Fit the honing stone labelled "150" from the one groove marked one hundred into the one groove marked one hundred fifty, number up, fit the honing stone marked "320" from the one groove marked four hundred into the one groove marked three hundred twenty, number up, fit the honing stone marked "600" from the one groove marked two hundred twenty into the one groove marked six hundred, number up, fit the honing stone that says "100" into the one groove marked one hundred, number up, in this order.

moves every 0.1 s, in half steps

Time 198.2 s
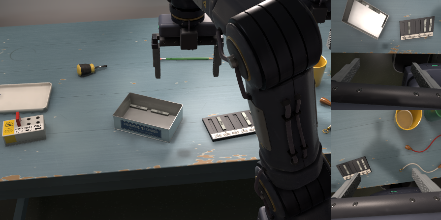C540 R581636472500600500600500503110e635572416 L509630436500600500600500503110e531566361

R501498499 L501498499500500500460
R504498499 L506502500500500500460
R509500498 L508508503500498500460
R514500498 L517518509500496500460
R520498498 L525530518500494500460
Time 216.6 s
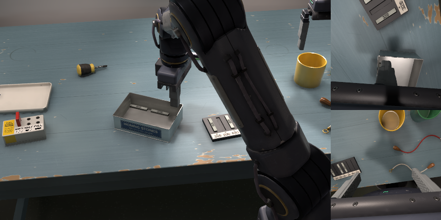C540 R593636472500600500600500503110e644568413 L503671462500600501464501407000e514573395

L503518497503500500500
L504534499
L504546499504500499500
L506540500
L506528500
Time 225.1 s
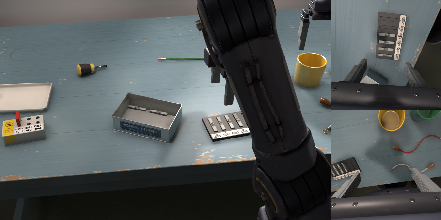C540 R593636472500600500600500503110e644568413 L531657457500600500526500404080e523567385

hold
hold
hold
hold
hold
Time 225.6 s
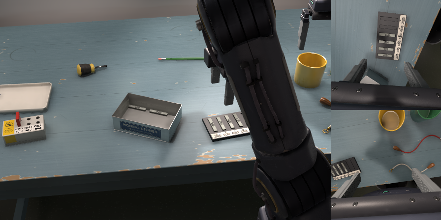C540 R593636472500600500600500503110e644568413 L531657457500600500526500404080e523567385

hold
hold
hold
hold
hold
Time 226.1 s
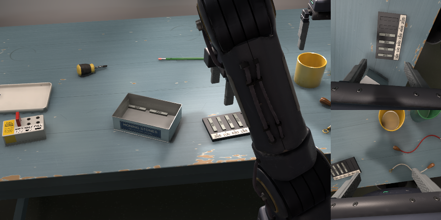C540 R593636472500600500600500503110e644568413 L531657457500600500526500404080e523567385

done
